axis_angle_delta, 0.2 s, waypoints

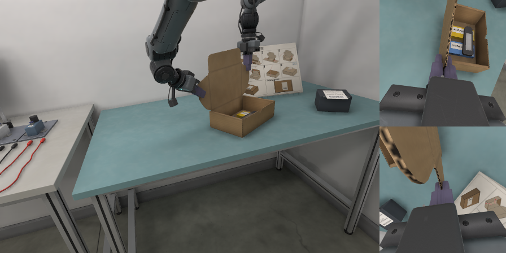R 545 -244 203, -3 9 -100, 99 -10 -4, 2. L 574 87 166, -10 -79 -60, -99 10 4, 6. Base. Camera 61 707 408, 63 -65 -43, -75 -66 -10

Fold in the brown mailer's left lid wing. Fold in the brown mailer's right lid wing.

right position: -1.4 0.2 0.0; rotation: -0.07 -0.17 -0.98 10.7; gripper: 0.0
left position: -1.4 0.0 -0.1; rotation: -0.01 -0.16 0.99 10.1; gripper: 0.0
base: 0.0 0.0 0.0
